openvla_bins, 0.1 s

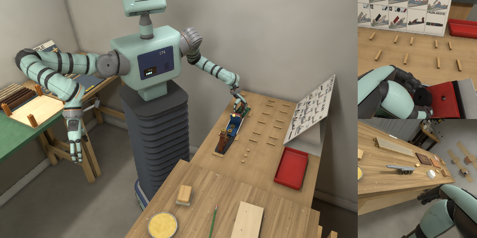R -334 107 936, 5 77 63, 2 63 -78, 81, tips 13 -10 103, 18 89 104, 3 90 105. L 356 -39 1613, -30 95 -2, -93 -30 -21, 26, tips 13 -18 104, 20 -56 106, 6 -56 105. Base. Camera 1081, -5 -77 -63

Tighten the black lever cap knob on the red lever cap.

128 128 128 128 128 128 255 128 128 128 128 128 128 128 128 128 128 128 128 120 157 127 31 128 128 128 128 128 128 128 128 128 128 128 128
